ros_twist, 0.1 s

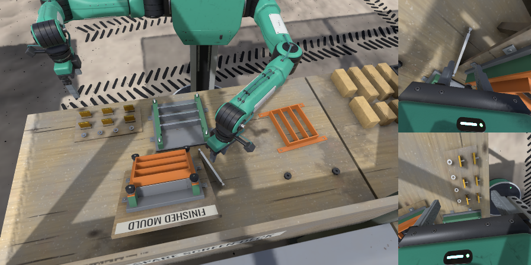R 538 -496 278, 0 0 -100, -98 -18 0, 110. L 781 26 162, 8 -10 -99, 64 -75 13, 44. Base. Camera 1188 -58 953, -54 2 -84, 1 100 1

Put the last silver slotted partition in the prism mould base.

right_twist: {linear: {x: 0.000, y: 0.000, z: 0.000}, angular: {x: 0.00, y: 0.00, z: 0.00}}
right_gripper: {position: 0.110}
left_twist: {linear: {x: 0.114, y: 0.068, z: -0.062}, angular: {x: -0.09, y: -0.04, z: -0.55}}
left_gripper: {position: 0.044}
cmd_vel: {linear: {x: 0.000, y: 0.000}, angular: {z: 0.00}}
